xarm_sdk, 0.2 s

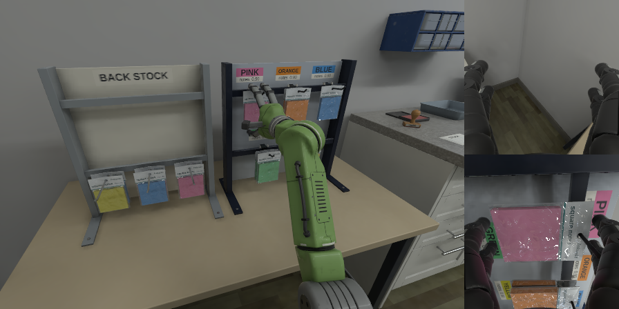R 788 -139 323, 98 20 0, 0 0 100, 126, tips 18 -72 147, 18 71 147, -18 71 147, -18 -71 147. L 325 587 371, 52 83 -20, 85 -48 21, 126, tips 18 74 147, 18 -74 147, -18 -74 147, -18 74 147. Base. Head -5 27. Camera 124 -7 513, 89 -8 -46, -9 -100 0
right.set_servo_cartesian([787.6, -139.0, 322.7, 89.8, 0.0, 101.7])
right.set_gripper_position(850)
right.move_thumb(18.4, -71.6, 147.1)
right.move_index(18.4, 70.7, 147.2)
right.move_middle(-18.4, 71.2, 146.8)
right.move_ring(-18.4, -71.2, 146.9)
left.set_servo_cartesian([324.6, 587.0, 370.8, 134.4, -73.1, 104.9])
left.set_gripper_position(850)
left.move_thumb(18.4, 74.0, 146.6)
left.move_index(18.4, -74.1, 146.5)
left.move_middle(-18.4, -74.1, 146.5)
left.move_ring(-18.4, 74.1, 146.5)
base.move(0.0, 0.0, 0.0)
head.move(-5.0, 27.1)

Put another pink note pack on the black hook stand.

right.set_servo_cartesian([772.4, -142.6, 322.9, 89.8, 0.0, 101.7])
right.set_gripper_position(849)
right.move_thumb(18.4, -71.5, 147.2)
right.move_index(18.4, 70.8, 147.1)
right.move_middle(-18.4, 71.3, 147.0)
right.move_ring(-18.4, -70.9, 147.0)
left.set_servo_cartesian([324.8, 587.2, 370.7, 134.4, -73.1, 104.9])
head.move(-5.1, 27.2)
